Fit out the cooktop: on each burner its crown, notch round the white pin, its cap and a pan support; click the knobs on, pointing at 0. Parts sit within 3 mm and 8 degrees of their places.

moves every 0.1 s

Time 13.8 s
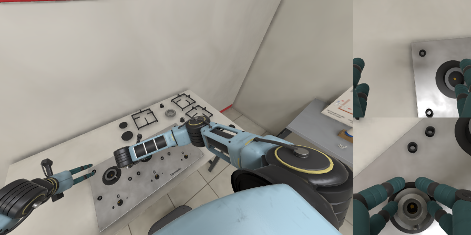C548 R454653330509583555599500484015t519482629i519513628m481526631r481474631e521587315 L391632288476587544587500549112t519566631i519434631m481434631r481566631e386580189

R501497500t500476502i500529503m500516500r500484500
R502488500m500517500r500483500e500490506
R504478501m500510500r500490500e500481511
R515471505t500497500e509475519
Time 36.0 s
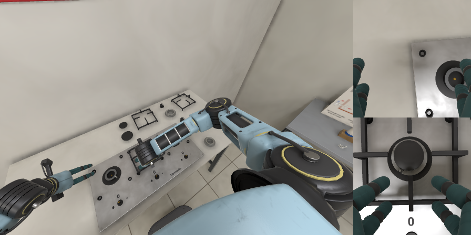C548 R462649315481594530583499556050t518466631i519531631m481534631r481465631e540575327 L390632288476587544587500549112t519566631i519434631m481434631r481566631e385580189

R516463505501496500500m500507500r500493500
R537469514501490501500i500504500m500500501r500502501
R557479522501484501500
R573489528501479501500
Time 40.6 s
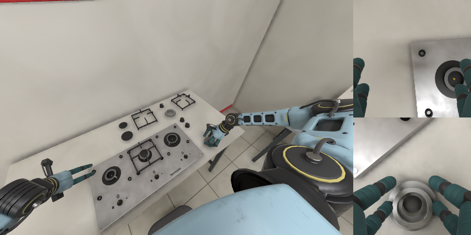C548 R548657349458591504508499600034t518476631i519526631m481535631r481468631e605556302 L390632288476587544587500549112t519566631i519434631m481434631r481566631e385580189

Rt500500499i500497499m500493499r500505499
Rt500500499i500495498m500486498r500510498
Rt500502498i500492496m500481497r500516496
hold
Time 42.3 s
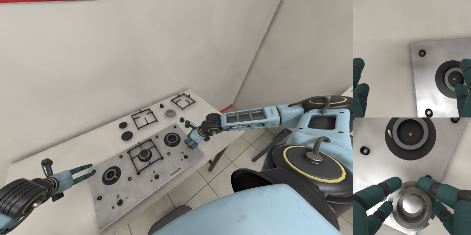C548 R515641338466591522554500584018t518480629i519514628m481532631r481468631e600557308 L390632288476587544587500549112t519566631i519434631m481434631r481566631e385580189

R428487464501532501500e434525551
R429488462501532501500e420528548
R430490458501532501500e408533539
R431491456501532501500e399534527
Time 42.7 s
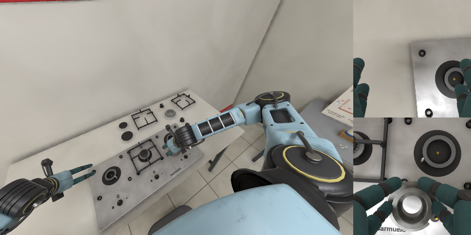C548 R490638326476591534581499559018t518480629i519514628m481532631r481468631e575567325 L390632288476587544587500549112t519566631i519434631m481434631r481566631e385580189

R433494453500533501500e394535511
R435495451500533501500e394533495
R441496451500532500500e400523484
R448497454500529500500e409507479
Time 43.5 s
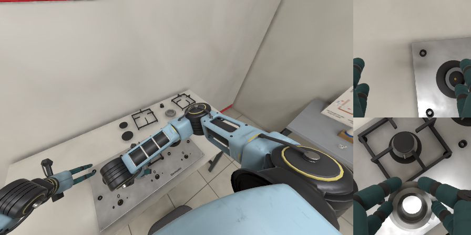C547 R457636301501591542600499500018t518480629i519514628m481532631r481468631e519576321 L391632288476587544587500549112t519566631i519434631m481434631r481566631e386580190

hold
hold
hold
R501499499
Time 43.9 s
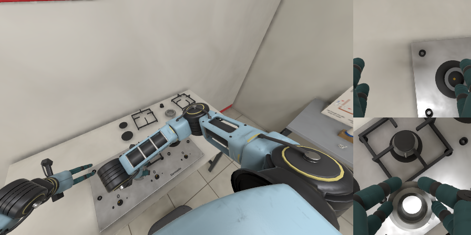C548 R456636300501591542600499499018t518480629i519514628m481532631r481468631e518576320 L391632288476587544587500549112t519566631i519434631m481434631r481566631e385580189

hold
R502499500
hold
hold
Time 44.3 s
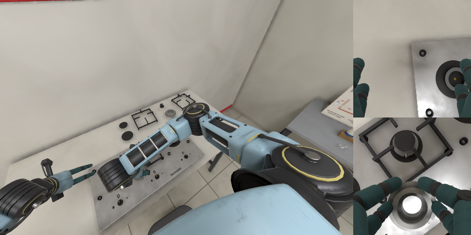C547 R457636300501591542600499499018t518480629i519514628m481532631r481468631e519576320 L391632288476587544587500549112t519566631i519434631m481434631r481566631e386580189

hold
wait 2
B502500503
B508500513
B517499529
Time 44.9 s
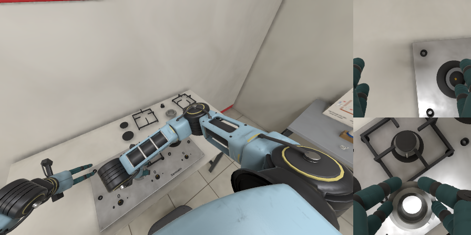C547 R456635301501591542600499499018t518480629i519514628m481532631r481468631e518576321 L390632288476586544587500549112t519566631i519434631m481434631r481566631e385580190

B527499546
B535499560
B540499567
B542499569
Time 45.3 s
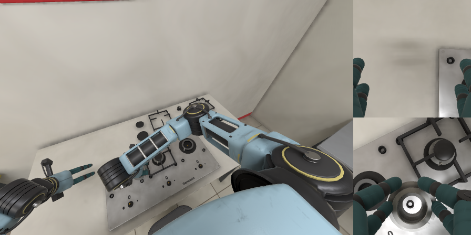C547 R456636301501591542600499499018t518480629i519514628m481532631r481468631e518576320 L390632288476587544587500549112t519566631i519434631m481434631r481566631e385580190

B540500566
B534500558
B526499545
B516499528
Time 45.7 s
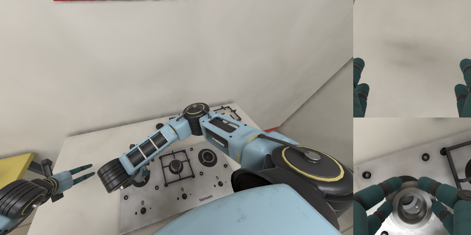C548 R457636300502591542600499499018t518480629i519514628m481532631r481468631e519575319 L391632287476587544587500548112t519566631i519434631m481434631r481566631e386579188

hold
hold
hold
hold
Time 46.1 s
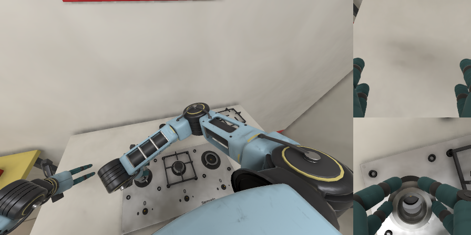C547 R457635300501591542600499499018t518480629i519514628m481532631r481468631e518576321 L391632287476586544587500548112t519566631i519434631m481434631r481566631e385579189

hold
hold
hold
hold
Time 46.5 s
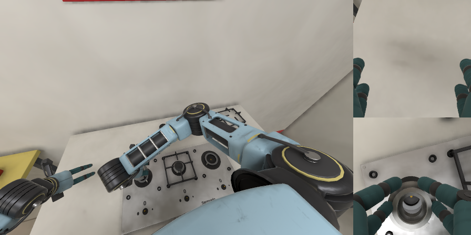C548 R457636300501591542600499499018t518480629i519514628m481532631r481468631e519576320 L391632288476587544587500548112t519566631i519434631m481434631r481566631e386580189

hold
hold
hold
hold
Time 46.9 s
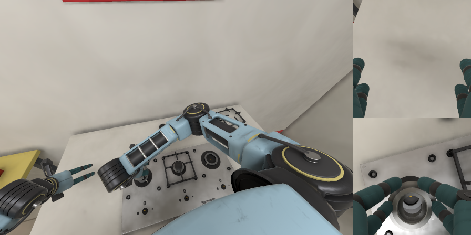C547 R457636301501591542600499499018t518480629i519514628m481532631r481468631e519576320 L391632288476587544587500549112t519566631i519434631m481434631r481566631e386580189

hold
hold
R501507498
R500516497
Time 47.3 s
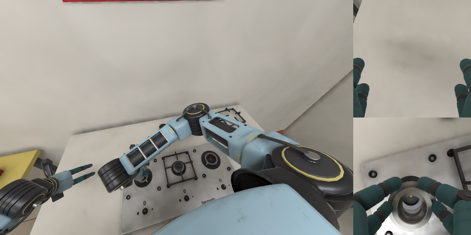C547 R457636300501591542600499499018t518480629i519514628m481532631r481468631e519576320 L391632288476587544587500549112t519566631i519434631m481434631r481566631e386580189

R500526496500499500500
R500530497
R501529498
R501523499
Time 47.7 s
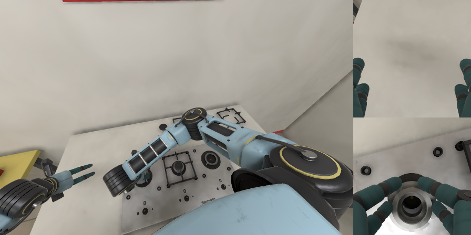C547 R456647300501591542600499500018t518480629i519514628m481532631r481467631e518579318 L391632288476587544587500549112t519566631i519434631m481434631r481566631e386580189

R502514499
hold
hold
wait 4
R501500501
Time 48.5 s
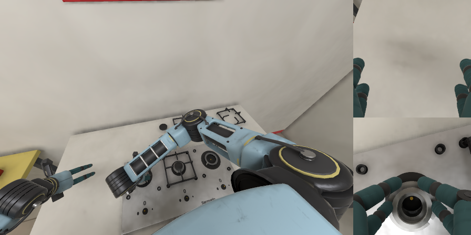C547 R456649300501591542600499500018t518480629i519514628m481532631r481468631e518581317 L391632288476587544587500549112t519566631i519434631m481434631r481566631e386580189

R501501503500501500500
R501503504500502500500
R501504503
R502506501
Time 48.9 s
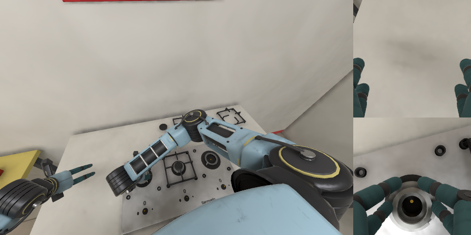C547 R456650301502591542600499498018t518480629i519514628m481532631r481467631e518581317 L391632288476587544587500549112t519566631i519434631m481434631r481566631e386580189

R502506500
R502507499
R501507500
R501506499
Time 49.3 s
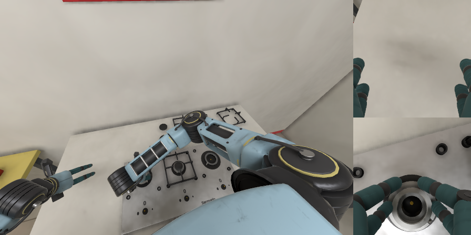C547 R456653301502591542600499498018t518480629i519514628m481532631r481467631e518582316 L391632288476587544587500549112t519566631i519434631m481434631r481566631e386580189

Ri500500499
hold
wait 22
R501500500t500497501i500504502m500487498r500513498
R501499500t500486503i500517504m500499500r500501500
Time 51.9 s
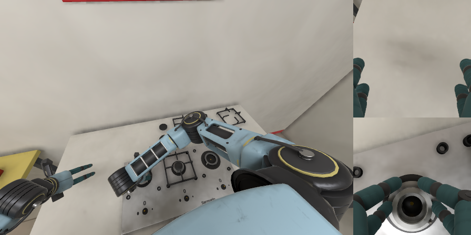C547 R456653301502591542600499498019t518480629i519515628m481532631r481467631e518582316 L390632288476587544587500549112t519566631i519434631m481434631r481566631e385580189

Rt500475502i500530504m500513500r500488500
R502498500t500475501i500530502m500516500r500484500
R502489500i500521500m500516500r500484500
R502478502m500509499r500491499
